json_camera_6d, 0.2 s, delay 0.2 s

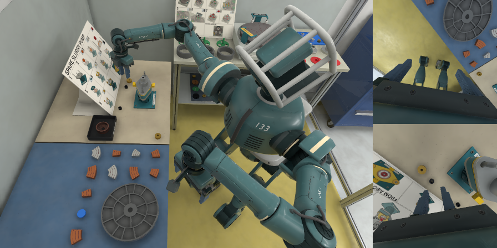R -319 -260 1167, -6 61 79, 82 48 -31, 30. L 11 179 677, -8 61 79, -61 -66 45, 110. Base. Camera 889, 8 -61 -79
{"right": {"position": [-0.319, -0.260, 1.167], "rotation": [0.566, -0.628, 0.534, 0.822, 0.481, -0.306], "gripper": 0.030}, "left": {"position": [0.011, 0.179, 0.677], "rotation": [-0.791, 0.443, -0.422, -0.607, -0.657, 0.448], "gripper": 0.110}, "base": [0.000, 0.000, 0.000]}

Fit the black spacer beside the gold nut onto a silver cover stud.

{"right": {"position": [-0.332, -0.227, 1.221], "rotation": [0.478, -0.675, 0.562, 0.875, 0.418, -0.244], "gripper": 0.030}, "left": {"position": [0.011, 0.180, 0.677], "rotation": [-0.791, 0.443, -0.422, -0.607, -0.657, 0.448], "gripper": 0.110}, "base": [0.000, 0.000, 0.000]}
